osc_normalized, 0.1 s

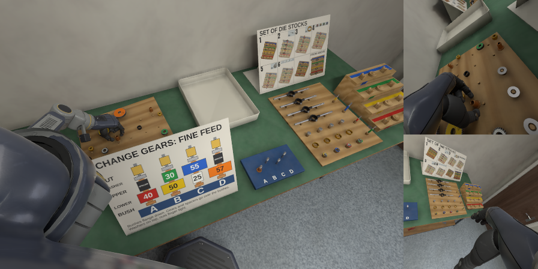R 432 -400 451, 0 0 -100, 100 0 0, 96, tips 15 -12 123, 21 106 124, 4 106 125, -13 107 122, -28 104 102. L 384 556 31, 0 0 -100, -89 46 0, 14, tips 15 -26 124, 15 -67 126, 6 -44 74, -10 -40 66, -21 -39 60. Base. Head 24 56. Camera 98 29 738, 52 23 -83, 40 -92 0

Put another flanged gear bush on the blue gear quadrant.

[0.000, 0.000, 0.000, 0.000, 0.000, 0.000, -1.00, 0.000, 0.000, 0.000, 0.000, 0.000, 0.000, 0.000, 0.000, 0.000, 0.000, 0.000, 0.000, 0.000, 0.000, 0.000, 0.000, 0.000, 0.000, 0.000, 0.000, 0.000, 0.70, 0.000, 0.000, 0.000, 0.000, 0.000, 0.000, 0.000, 0.000, 0.000, 0.000, 0.000, 0.000, 0.000, 0.000, 0.000, 0.000, 0.000, 0.000, 0.000, 0.000]
